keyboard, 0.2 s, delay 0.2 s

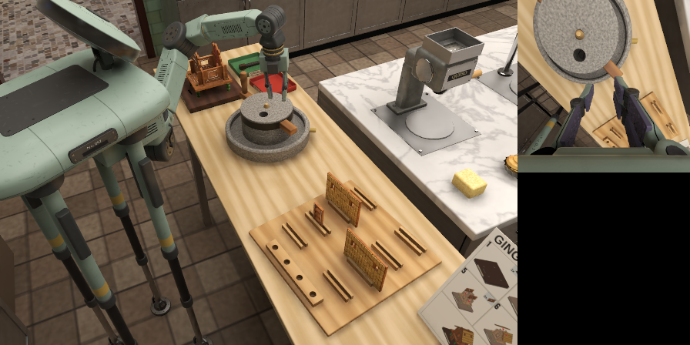R 24 784 1191, 6 100 3, 99 -6 -14, 33. Base. Camera 1045, -3 69 72, 100 5 0

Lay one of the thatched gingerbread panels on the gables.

> d26 f10 s38 q6 j1
